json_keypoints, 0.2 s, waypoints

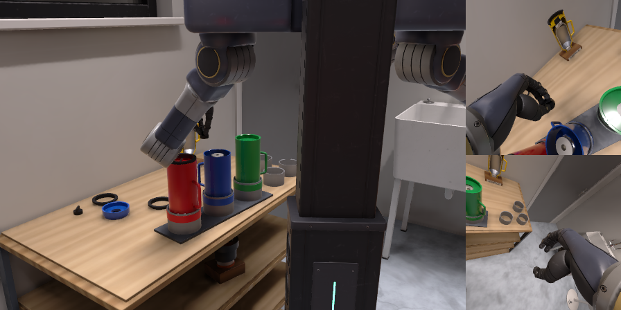R 476 -185 361, 0 0 -100, 96 28 0, 43, tips 15 17 124, 24 76 125, 6 76 125, -10 40 66, -22 39 59. L 490 317 265, 0 -4 -100, -68 -73 3, 6, tips 15 -35 124, 24 -59 126, 5 -55 123, -10 -43 56, -22 -42 51. Base. Camera -827 140 615, 95 6 -31, 6 -100 -1
{"right": {"points": [475.6, -184.5, 480.9, 445.1, -193.6, 361.0, 506.0, -176.1, 360.9], "thumb": [15.0, 17.4, 124.2], "index": [24.2, 76.1, 125.5], "middle": [6.3, 75.5, 125.2], "ring": [-10.3, 40.3, 65.7], "little": [-21.8, 39.4, 59.4]}, "left": {"points": [490.0, 321.3, 385.0, 480.7, 307.1, 265.5, 498.7, 326.4, 264.7], "thumb": [14.7, -35.4, 124.3], "index": [23.9, -59.0, 126.1], "middle": [5.5, -54.6, 123.4], "ring": [-10.5, -43.1, 55.7], "little": [-21.9, -41.6, 51.0]}, "base": [0.0, 0.0, 0.000]}

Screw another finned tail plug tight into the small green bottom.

{"right": {"points": [475.7, -184.5, 480.9, 445.1, -193.7, 361.0, 506.2, -176.1, 360.9], "thumb": [15.4, 17.9, 124.2], "index": [24.1, 76.2, 125.5], "middle": [6.3, 75.2, 125.1], "ring": [-10.4, 40.4, 65.3], "little": [-20.9, 38.9, 59.5]}, "left": {"points": [505.4, 271.4, 390.4, 497.8, 260.1, 270.8, 511.0, 275.1, 270.2], "thumb": [18.7, -63.1, 111.6], "index": [21.5, -43.7, 119.9], "middle": [5.2, -45.7, 118.6], "ring": [-10.2, -42.8, 55.8], "little": [-21.2, -40.9, 51.4]}, "base": [0.1, 0.1, 0.000]}
